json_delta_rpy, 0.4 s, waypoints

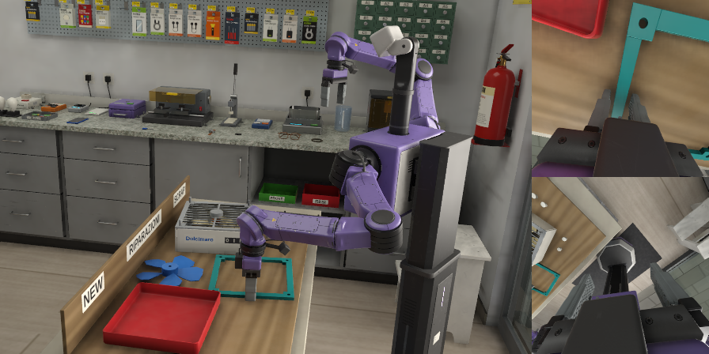R 408 -119 450, 0 0 -100, 0 -100 0, 94. L 160 578 25, 0 0 -100, 65 -76 -1, 32. Base. Camera -708 1564 787, 62 -73 -31, -75 -66 5

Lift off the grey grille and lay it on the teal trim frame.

{"right": {"position": {"x": 0.0, "y": -0.1, "z": 0.0}, "rotation": {"roll": 0.1, "pitch": 0.0, "yaw": 0.0}}, "left": {"position": {"x": 3.5, "y": -2.9, "z": 40.5}}}
